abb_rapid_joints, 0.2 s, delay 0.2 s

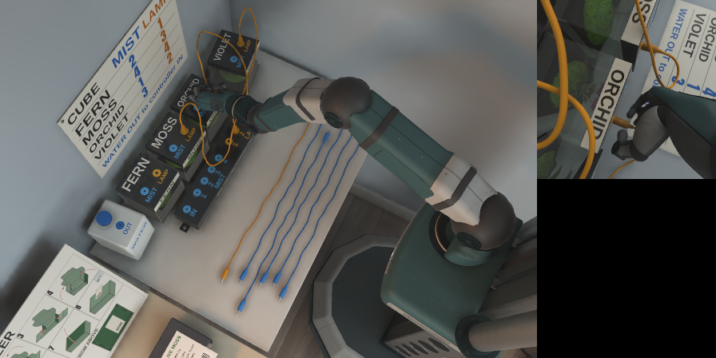R joints 3 69 82 -46 -71, 807 -70 151, 68 -61 -41, 69 72 9, 16, tips 17 26 106, 17 69 107, 6 43 71. Torso joints 725. Base. Camera 253 469 1361, 19 -31 -93, -83 -56 2
MoveAbsJ [3.3,69.1,82.4,-45.5,-70.7], vmax, fine, tool0;
g_MoveTo 15.7;
Set_thumb [16.9,25.5,106.3];
Set_index [17.0,69.0,107.5];
Set_middle [6.4,43.5,71.2];
Set_torso [724.8];
Set_base [0.0,0.0,0.0];

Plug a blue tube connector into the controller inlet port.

MoveAbsJ [2.9,68.1,84.3,-46.4,-70.7], vmax, fine, tool0;
g_MoveTo 14.4;
Set_thumb [16.8,26.1,106.3];
Set_index [17.0,66.6,107.0];
Set_middle [6.4,43.6,73.8];
